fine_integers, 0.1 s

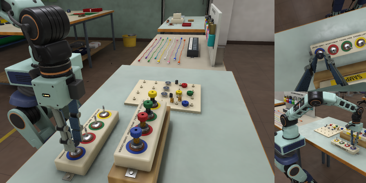R 386 -388 945, 0 0 -100, -1 100 0, 27. Base. Camera 661 -720 1277, -26 85 -46, 96 27 -3
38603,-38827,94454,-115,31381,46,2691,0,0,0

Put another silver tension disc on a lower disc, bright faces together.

38618,-38876,94167,-110,31381,35,2285,2,3,1
